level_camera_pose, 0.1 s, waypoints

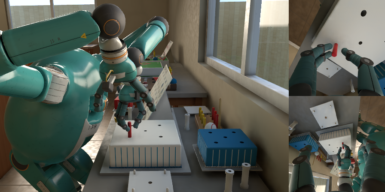R -56 200 659, 8 91 41, -98 0 20, 126, tips 0 -75 146, 12 74 147, -12 74 147. L -53 333 855, -5 100 -2, 82 5 58, 22, tips 0 20 145, 12 -19 146, -12 -19 146. Base. Camera 474, 0 26 97, 100 2 0
R486550415508591541402500520126t500500500i500500500m500500500 L487583464495600498582505558022t500500500i500500500m500500500 B500500500

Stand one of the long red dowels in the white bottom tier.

R486550415509591541402500520126 L487578464496600498582505558032t500504500i500495500m500495500 B500501500
